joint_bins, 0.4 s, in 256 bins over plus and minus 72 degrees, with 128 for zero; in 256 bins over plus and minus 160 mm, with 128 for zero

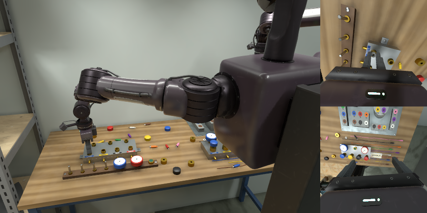R joints -12 133 26 117 -75 40 137, 405 -314 344, 0 0 -100, 0 -100 0, 110. L joints 94 53 -125 58 -64 19 8, 529 499 59, -1 -1 -100, 100 -1 -1, 14. Torso joints 772. Base. Camera -369 511 673, 84 -34 -42, -38 -93 1

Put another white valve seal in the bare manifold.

128 128 128 128 128 128 128 255 128 130 128 130 128 127 129 21 128 128 128 128
